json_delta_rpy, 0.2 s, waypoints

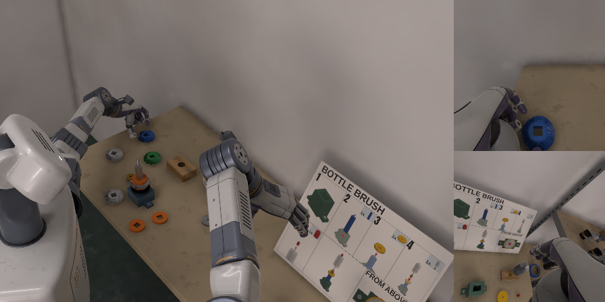R 517 58 1214, 0 0 -100, 100 0 0, 96, tips 15 -12 123, 21 106 124, 4 106 125, -13 107 122, -28 104 102. L 245 876 829, 38 -20 -91, -46 -89 0, 37, tips 15 -11 113, 15 -83 114, 6 -43 74, -10 -41 66, -21 -39 60. Base. Camera 299 -742 2116, 11 75 -65, 99 -12 3

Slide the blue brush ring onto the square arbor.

{"right": {"position": {"x": -0.1, "y": 0.7, "z": 0.1}}, "left": {"position": {"x": 9.3, "y": -6.2, "z": -15.0}, "rotation": {"roll": 0.0, "pitch": 0.0, "yaw": 0.1}, "thumb": {"thumb_x": -0.1, "thumb_y": 0.1, "thumb_z": 0.0}, "index": {"index_x": 0.2, "index_y": 0.1, "index_z": -0.2}, "middle": {"middle_x": 0.0, "middle_y": 0.0, "middle_z": 0.1}, "ring": {"ring_x": 0.0, "ring_y": 0.0, "ring_z": 0.2}, "little": {"little_x": -0.6, "little_y": -0.1, "little_z": -0.6}}, "base": {"forward": -0.1, "left": 0.0, "turn_left": 0.0}}
